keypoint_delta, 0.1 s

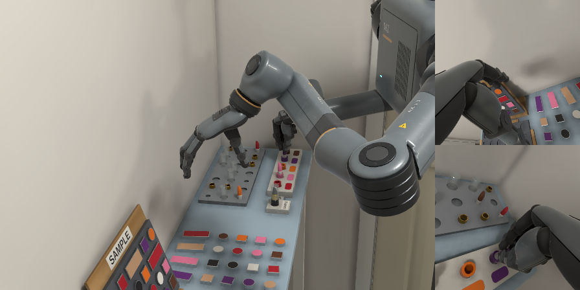R 169 765 1629, 0 100 0, -45 0 89, 0, tips 17 37 123, 24 53 124, 6 55 125, -14 43 57. L -26 547 1093, 0 100 0, 100 0 6, 96, tips 17 13 122, 29 -106 123, 6 -107 125, -18 -107 121. Base. Camera 821, -2 42 91, 100 4 0

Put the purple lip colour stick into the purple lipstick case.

R502513500497501504501501496t500507498i500499500m500494497r500500500 L500500500
